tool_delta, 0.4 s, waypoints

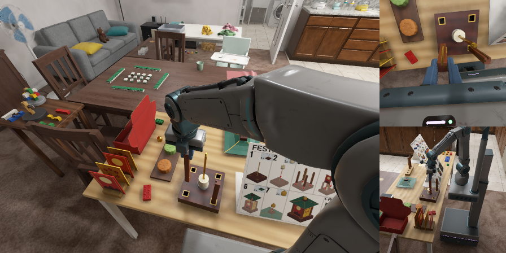R -9 457 341, 3 99 10, 96 0 -28, 17. Base. Camera 725, 0 69 72, 100 0 0

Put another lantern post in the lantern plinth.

R466499532500499500483 B500500500
